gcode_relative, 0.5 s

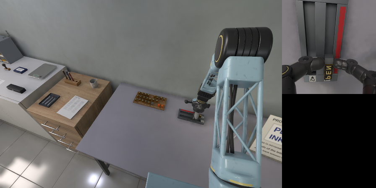R 714 -22 777, 9 -3 -100, 99 -6 9, 15, tips 0 -20 158, 30 115 165, 0 18 160, -30 116 164. Camera 18 224 1645, 67 17 -72, 25 -97 0

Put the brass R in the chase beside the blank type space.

G91 G1 X-2.8 Y37.6 Z39.1 A0.4 B-0.5 C11.7 S15.4
M100 (index) 0.0 6.6 -5.5
M100 (ring) 0.0 3.8 -3.7
